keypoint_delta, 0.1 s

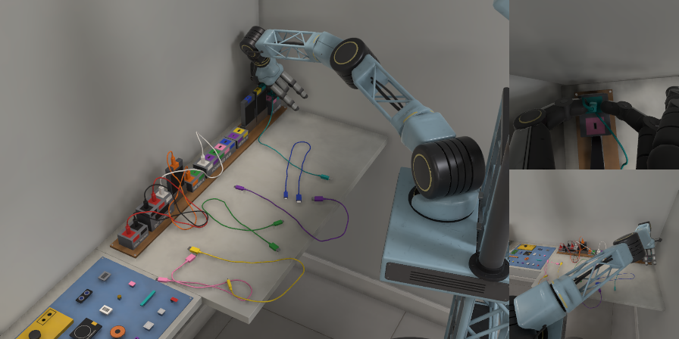R 46 1396 2273, 23 91 34, 79 3 -62, 18, tips 0 -22 157, 30 121 160, 0 20 160, -30 124 158. Base. Camera 2290, -1 61 79, 100 2 0

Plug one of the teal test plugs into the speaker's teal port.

R500500500496501503503501498t500497502i500504497m500501500r500500500 B500500500
